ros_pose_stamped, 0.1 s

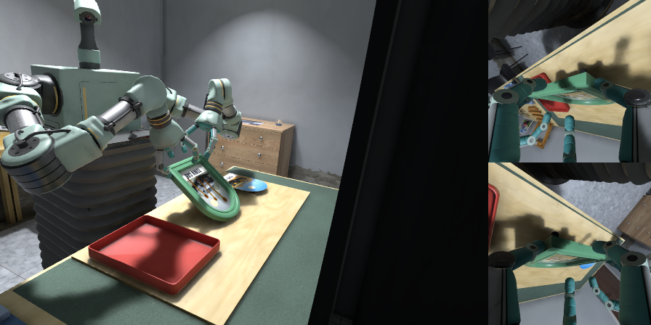R 390 40 173, -7 49 -87, -12 86 49, 82, tips 0 -51 147, 41 24 146, -41 24 146. L 374 157 175, 7 -49 -87, -13 86 -49, 82, tips 0 50 146, 42 -24 146, -42 -24 146. Base. Camera 984 -553 443, -50 82 -30, 84 54 8
right_pose: {position: {x: 0.3903, y: 0.0400, z: 0.1728}, orientation: {x: 0.066, y: -0.965, z: -0.253, w: 0.018}}
right_gripper: {position: 0.0815}
right_thumb: {thumb_x: 0.0000, thumb_y: -0.0509, thumb_z: 0.1466}
right_index: {index_x: 0.0414, index_y: 0.0239, index_z: 0.1464}
right_middle: {middle_x: -0.0411, middle_y: 0.0241, middle_z: 0.1464}
left_pose: {position: {x: 0.3738, y: 0.1569, z: 0.1750}, orientation: {x: -0.070, y: 0.965, z: -0.253, w: 0.016}}
left_gripper: {position: 0.0816}
left_thumb: {thumb_x: 0.0000, thumb_y: 0.0502, thumb_z: 0.1464}
left_index: {index_x: 0.0417, index_y: -0.0241, index_z: 0.1464}
left_middle: {middle_x: -0.0417, middle_y: -0.0241, middle_z: 0.1465}
base: {forward: 0.0000, left: 0.0000, turn_left: 0.000}

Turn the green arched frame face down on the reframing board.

right_pose: {position: {x: 0.3783, y: 0.0408, z: 0.2267}, orientation: {x: 0.066, y: -0.964, z: -0.256, w: 0.019}}
right_gripper: {position: 0.0668}
right_thumb: {thumb_x: 0.0000, thumb_y: -0.0379, thumb_z: 0.1456}
right_index: {index_x: 0.0417, index_y: 0.0241, index_z: 0.1464}
right_middle: {middle_x: -0.0414, middle_y: 0.0243, middle_z: 0.1464}
left_pose: {position: {x: 0.3625, y: 0.1537, z: 0.2287}, orientation: {x: -0.068, y: 0.964, z: -0.258, w: 0.016}}
left_gripper: {position: 0.0668}
left_thumb: {thumb_x: 0.0000, thumb_y: 0.0389, thumb_z: 0.1453}
left_index: {index_x: 0.0419, index_y: -0.0244, index_z: 0.1465}
left_middle: {middle_x: -0.0419, middle_y: -0.0243, middle_z: 0.1465}
base: {forward: 0.0001, left: -0.0001, turn_left: 0.000}
